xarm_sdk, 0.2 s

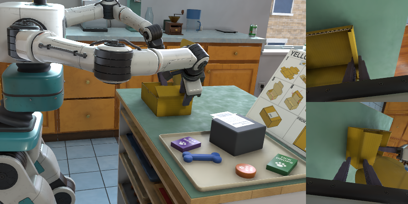R 565 -125 78, 15 70 -70, -6 71 70, 41. L 553 98 27, 27 2 -96, -8 100 0, 9. Base. Camera 187 -1207 433, 22 92 -32, 97 -22 6
right.set_servo_cartesian([565.3, -125.4, 77.6, 135.1, 8.5, 176.1])
right.set_gripper_position(275)
left.set_servo_cartesian([552.8, 98.1, 27.0, -179.9, 15.5, -175.3])
left.set_gripper_position(60)
base.move(0.0, 0.0, 0.0)

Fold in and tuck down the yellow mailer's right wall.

right.set_servo_cartesian([564.3, -109.4, 72.3, 140.5, 10.5, 176.0])
right.set_gripper_position(266)
left.set_servo_cartesian([551.7, 97.6, 22.2, -179.9, 15.2, -175.4])
left.set_gripper_position(42)
